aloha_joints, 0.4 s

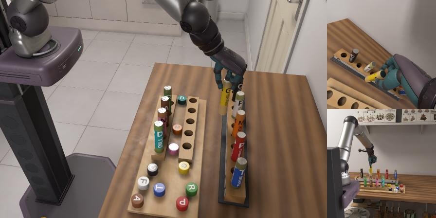R joints 2 40 -8 87 32 19 -34, 676 -43 181, -1 0 -100, 100 3 -1, 12, tips 15 27 125, 16 62 126, 7 45 63, -10 42 56, -22 41 52. Torso joints 776. Base. Camera 613 -753 685, -14 74 -65, 98 18 -1
[0.027, 0.704, -0.141, 1.510, 0.551, 0.339, -0.602, 0.12, 0.015, 0.027, 0.125, 0.016, 0.062, 0.126, 0.007, 0.045, 0.063, -0.010, 0.042, 0.056, -0.022, 0.041, 0.052, 0.776, 0.000, 0.000, 0.000]

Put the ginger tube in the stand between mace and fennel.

[0.050, 0.830, -0.152, 1.328, 0.520, 0.387, -0.560, 0.00, 0.017, 0.038, 0.122, 0.017, 0.052, 0.123, 0.007, 0.045, 0.062, -0.010, 0.042, 0.056, -0.022, 0.042, 0.051, 0.776, 0.000, 0.000, 0.000]
